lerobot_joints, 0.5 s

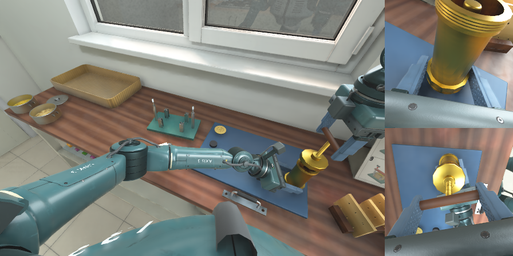R joints 114 59 -107 112 -77 89 -41, 418 -262 220, 0 0 -100, -100 -3 0, 77. L joints 55 0 -89 71 -87 18 -40, 417 -257 29, 7 -91 -42, -100 -8 0, 60. Torso joints 383. Base. Camera 110 15 514, 70 13 -70, 18 -98 0
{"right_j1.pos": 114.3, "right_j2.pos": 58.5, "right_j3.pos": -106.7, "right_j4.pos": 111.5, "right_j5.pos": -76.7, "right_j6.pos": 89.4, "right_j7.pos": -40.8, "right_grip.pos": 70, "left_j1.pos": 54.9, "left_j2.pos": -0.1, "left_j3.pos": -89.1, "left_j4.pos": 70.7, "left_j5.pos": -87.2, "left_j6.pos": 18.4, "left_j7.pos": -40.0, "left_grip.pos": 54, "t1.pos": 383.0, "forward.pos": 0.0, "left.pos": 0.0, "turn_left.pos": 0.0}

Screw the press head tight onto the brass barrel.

{"right_j1.pos": 112.8, "right_j2.pos": 58.8, "right_j3.pos": -107.3, "right_j4.pos": 112.3, "right_j5.pos": -78.3, "right_j6.pos": 87.8, "right_j7.pos": -40.3, "right_grip.pos": 63, "left_j1.pos": 55.0, "left_j2.pos": -0.1, "left_j3.pos": -89.3, "left_j4.pos": 70.7, "left_j5.pos": -87.4, "left_j6.pos": 18.3, "left_j7.pos": -39.8, "left_grip.pos": 46, "t1.pos": 383.2, "forward.pos": -0.1, "left.pos": -0.1, "turn_left.pos": 0.0}
